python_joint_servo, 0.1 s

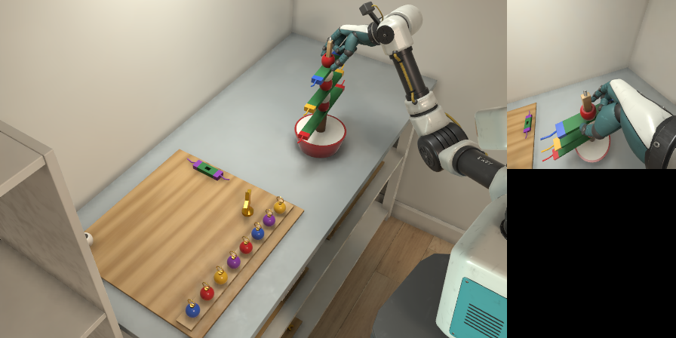R joints 62 31 86 37 -90 44, 667 -381 304, 32 53 -78, 86 -51 1, 34, tips 15 13 124, 15 80 126, 6 44 73, -10 40 65, -21 39 58. Torso joints 247. Base. Camera -2 634 1074, 49 -52 -70, -73 -68 0
arm.servo_j([1.087, 0.533, 1.496, 0.647, -1.577, 0.777])
arm.gripper.move(0.034)
arm.move_thumb(0.015, 0.013, 0.124)
arm.move_index(0.015, 0.080, 0.126)
arm.move_middle(0.006, 0.044, 0.073)
arm.move_ring(-0.010, 0.040, 0.065)
arm.move_little(-0.021, 0.039, 0.058)
torso.move(0.247)
base.move(0.000, 0.000, 0.000)

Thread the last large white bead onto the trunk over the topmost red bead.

arm.servo_j([1.098, 0.562, 1.498, 0.675, -1.591, 0.777])
arm.move_thumb(0.015, 0.013, 0.125)
arm.move_middle(0.006, 0.044, 0.074)
arm.move_little(-0.021, 0.039, 0.059)
